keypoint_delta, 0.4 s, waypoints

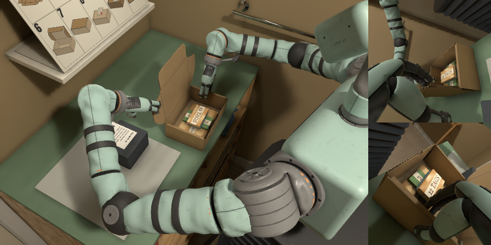R 112 813 810, 0 100 0, -44 0 -90, 29, tips 13 19 104, 18 60 105, 3 60 105. L -99 694 601, 8 89 44, -97 17 -18, 57, tips 12 -5 104, 17 -74 105, 3 -74 105. Base. Camera 1695, 2 77 63, 100 -3 0

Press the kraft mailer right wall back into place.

R501515500501500504497500496t500499500i500501500m500501500 L500500500t501500500i500500500m500500500 B500500500
